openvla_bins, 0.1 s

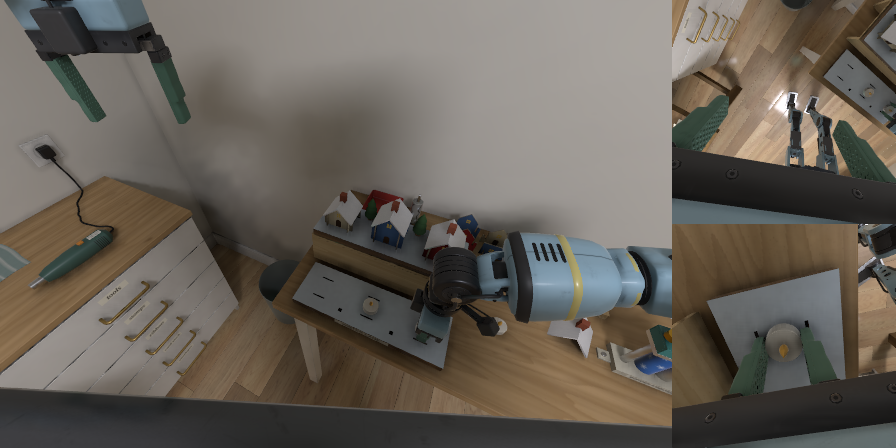R 194 227 585, 0 69 73, -43 65 -62, 35. L -266 -150 357, 0 69 73, 100 3 -3, 110. Base. Camera 1415, 0 -69 -72

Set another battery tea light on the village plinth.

128 128 128 128 128 128 115 128 128 128 128 128 128 255 128 128 128
